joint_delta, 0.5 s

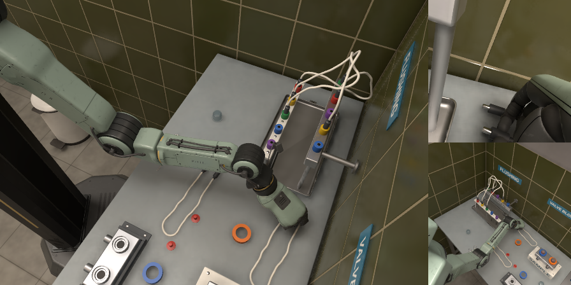R joints 19 31 68 -12 -63 37, 761 -247 864, 15 12 -98, 63 -78 0, 0, tips 23 42 127, 25 69 129, 8 52 82, -13 48 73. Torso joints 678. Base. Camera 521 -584 1770, 4 55 -83, 100 -7 0

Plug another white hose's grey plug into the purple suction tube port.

R544509486664524249500t502523486i505477485m500501494r500502495 B500500500
